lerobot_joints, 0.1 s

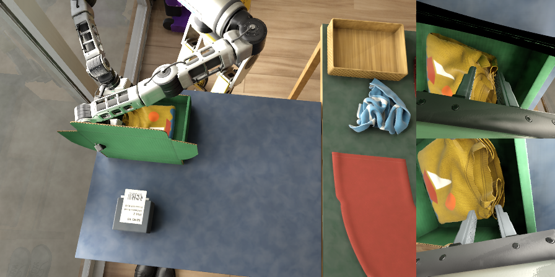R joints 76 30 -88 95 91 -64 25, 443 -7 59, -3 44 -90, 59 -72 -37, 35. L joints 85 -14 -112 16 -80 99 -112, 547 77 61, -22 29 -93, 59 -72 -36, 35. Torso joints 379. Base. Camera 576 561 1220, -20 -21 -96, -71 71 0
{"right_j1.pos": 76.4, "right_j2.pos": 29.5, "right_j3.pos": -88.1, "right_j4.pos": 94.6, "right_j5.pos": 91.3, "right_j6.pos": -63.5, "right_j7.pos": 25.1, "right_grip.pos": 31, "left_j1.pos": 85.0, "left_j2.pos": -13.5, "left_j3.pos": -112.5, "left_j4.pos": 15.7, "left_j5.pos": -79.6, "left_j6.pos": 99.0, "left_j7.pos": -112.3, "left_grip.pos": 32, "t1.pos": 379.3, "forward.pos": 0.0, "left.pos": 0.0, "turn_left.pos": 0.0}

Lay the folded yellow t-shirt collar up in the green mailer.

{"right_j1.pos": 79.0, "right_j2.pos": 30.1, "right_j3.pos": -87.0, "right_j4.pos": 95.5, "right_j5.pos": 92.1, "right_j6.pos": -66.4, "right_j7.pos": 25.8, "right_grip.pos": 31, "left_j1.pos": 87.3, "left_j2.pos": -14.1, "left_j3.pos": -111.2, "left_j4.pos": 14.8, "left_j5.pos": -78.9, "left_j6.pos": 100.4, "left_j7.pos": -113.1, "left_grip.pos": 32, "t1.pos": 379.4, "forward.pos": -0.3, "left.pos": 0.0, "turn_left.pos": 0.0}
